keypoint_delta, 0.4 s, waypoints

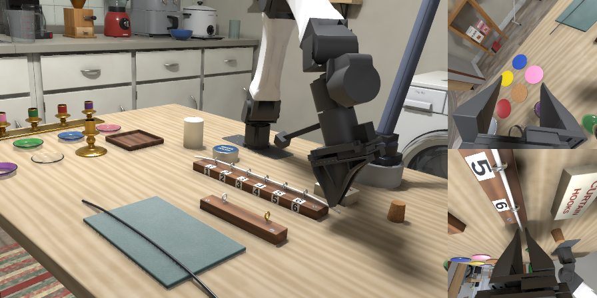R 198 290 641, 30 91 -28, 68 0 73, 12. L 267 150 367, -70 63 -33, 9 55 83, 75. Camera 326, 2 31 95, 100 -5 0

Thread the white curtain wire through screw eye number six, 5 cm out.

R500497501488500489511500513 L500500500
